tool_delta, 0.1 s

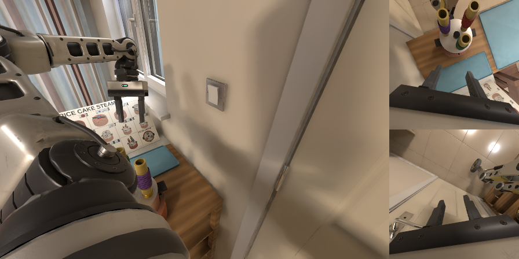R 387 298 -344, 0 100 0, -97 0 24, 44. L -210 247 454, 0 95 -31, -100 0 0, 58. Base. Head 55 33. Camera 582, 0 54 84, 100 0 0

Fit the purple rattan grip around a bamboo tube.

R500500500 L464515484503499488500 B500500500
